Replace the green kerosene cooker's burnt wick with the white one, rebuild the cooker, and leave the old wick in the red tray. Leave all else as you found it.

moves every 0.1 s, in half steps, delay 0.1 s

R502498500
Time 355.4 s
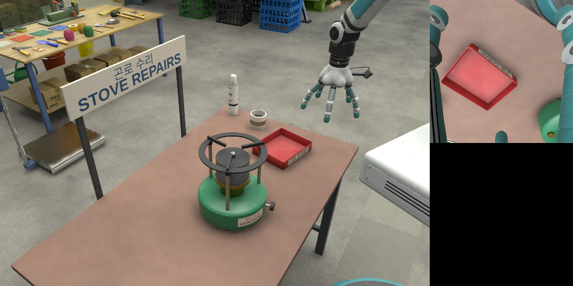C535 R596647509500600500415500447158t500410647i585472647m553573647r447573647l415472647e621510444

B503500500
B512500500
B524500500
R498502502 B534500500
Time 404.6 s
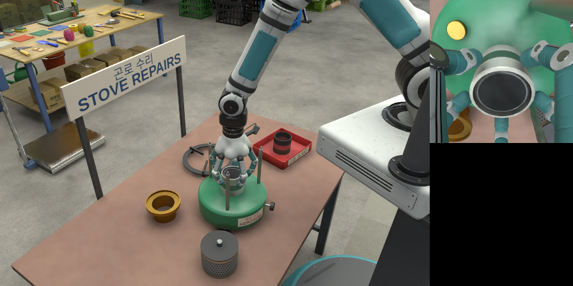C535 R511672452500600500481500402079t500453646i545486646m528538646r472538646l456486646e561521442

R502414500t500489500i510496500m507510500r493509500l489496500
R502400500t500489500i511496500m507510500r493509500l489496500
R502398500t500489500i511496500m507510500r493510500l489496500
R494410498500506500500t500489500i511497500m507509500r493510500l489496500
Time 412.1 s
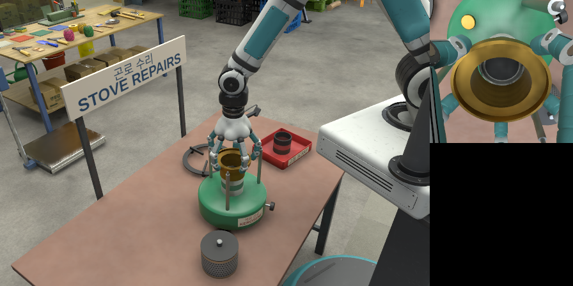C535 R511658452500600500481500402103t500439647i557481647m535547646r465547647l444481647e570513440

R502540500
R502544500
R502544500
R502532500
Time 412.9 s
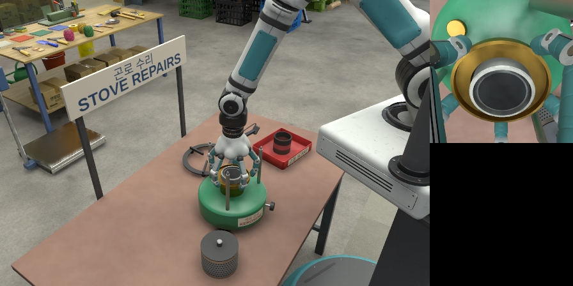C535 R511674452500600500481500402103t500439647i557481647m535547646r465547647l444481647e560522442

hold
Rt500506500i489505499m493490499r507490499l512505499
R504500500t500499500i500500501m499500500r500499500l500500501
Ri501500500m500501500r499500500l499500500
Rr500501500
Rt500499500m501500500l499500500
R502498498i501500500m501500500r500501500
R502496498t500495500i505499500m503504500r497504500l496498500
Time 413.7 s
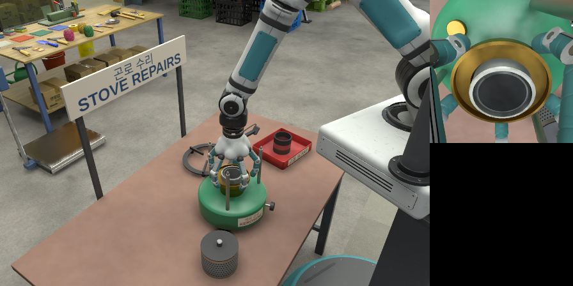C535 R511674452500600500481500402107t500437647i559481647m537549646r464550646l441481647e560522442

R502492500t500493500i509497500m505507500r494508500l493498500
R504478500t500490500i510497500m506509500r493509500l490497500
R504460500t500492500i508497500m505508500r494507500l491497500
R502434500
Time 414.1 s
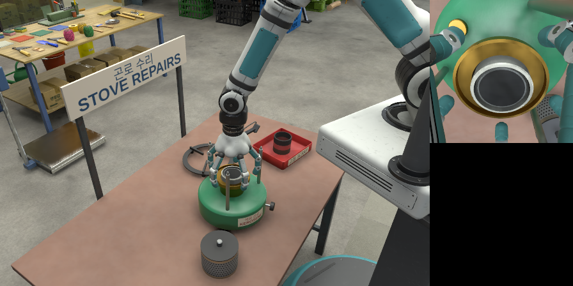C535 R511671452500600500481500402126t500428647i568478647m542557647r458558647l433478647e561520441

R502410500
R502394500
R502392498500502500500
R499398486500506498500
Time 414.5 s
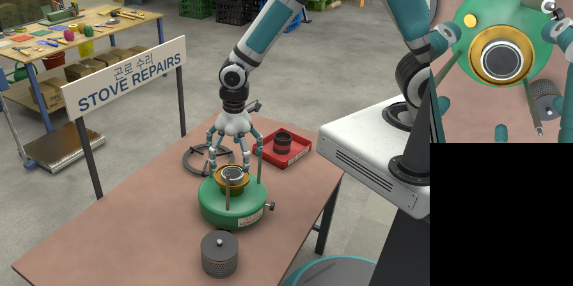C535 R511648452499600500480500402133t500425647i571477647m544560647r456560647l429477647e578508438

R496406470500508498500
R491422444500512500500
R487440423500514500500
R485464407500514500500
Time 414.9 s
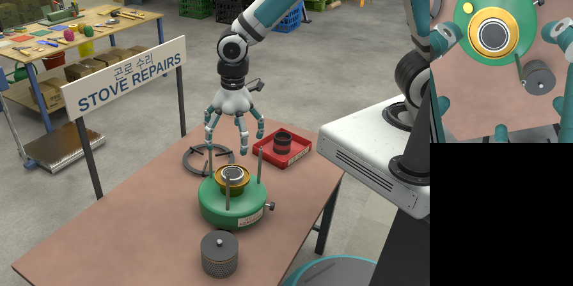C535 R510632443499600501473500404133t500425647i571477647m544560647r456560647l429477647e587504434

R482486399498516500500
R482512397498518500500
R482534401498518500500
R483554411498516500500
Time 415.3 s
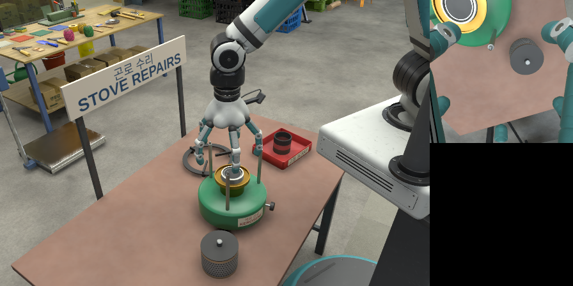C535 R505633418500600501460500409133t500425647i571477647m544560647r456560647l429477647e584505426

R487570421498516500500
R490584434498516500500
R491594446500516500500
R494600460500514502500
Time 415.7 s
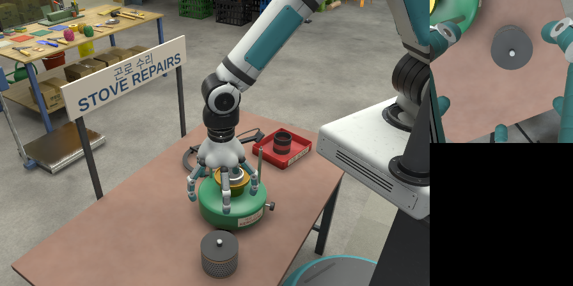C535 R502648404501600501450501413133t500425647i571477647m544560647r456560647l429477647e574511420

R496604470498512502500
R499602482498508502500
R499598490498506502500
R500576496
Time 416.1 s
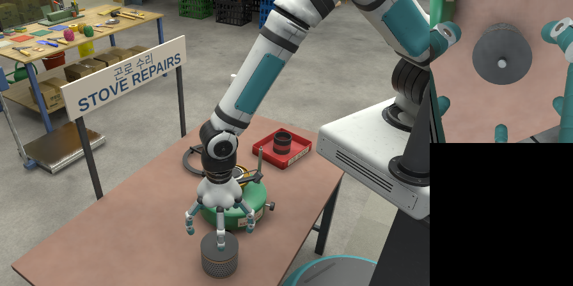C535 R501671398500600500443501418133t500425647i571477647m544560647r456560647l429477647e560523414

R502550500500500500500
R502524500
R502506500
hold
